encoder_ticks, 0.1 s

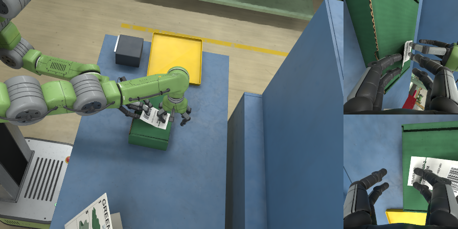R joints -30 68 -8 26 147 98 3, 644 112 915, 9 0 -100, -99 5 -9, 58, tips 18 -37 146, 18 37 146, -18 37 146, -18 -37 146. L joints -14 -37 38 103 157 57 -3, 518 111 926, 81 -11 -57, 58 -1 82, 26, tips 19 37 146, 18 -5 146, -18 -7 147, -18 36 146. Torso joints 748. Base. Camera 555 -567 2064, 6 52 -85, 99 11 13
1709,2824,1962,2343,3723,3169,2080,58,18,-37,146,18,37,146,-18,37,146,-18,-37,146,1884,1622,2479,3223,3839,2699,2015,26,19,37,146,18,-5,146,-18,-7,147,-18,36,146,748,0,0,2048

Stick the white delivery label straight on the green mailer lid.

1709,2855,1937,2305,3739,3131,2098,59,18,-37,146,18,38,146,-18,37,147,-18,-37,147,1885,1624,2479,3221,3840,2700,2013,26,19,37,146,18,-5,146,-18,-6,146,-18,35,146,748,0,0,2048
